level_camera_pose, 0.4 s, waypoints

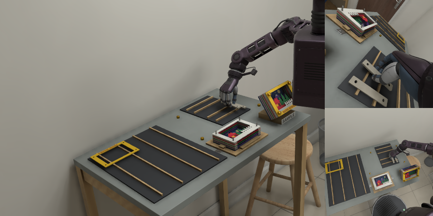R 219 795 1684, 3 100 -5, -74 -1 -67, 12, tips 13 27 105, 18 52 105, 3 51 105, -10 49 103, -23 48 92. Base. Camera 834, -5 42 91, 99 11 0
R555699671503600495426499433012t500500500i500500500m500500500r500500500l500500500 B500500500

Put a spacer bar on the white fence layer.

R551689651503600496428500431000t499511496i500493498m500499500r500498499
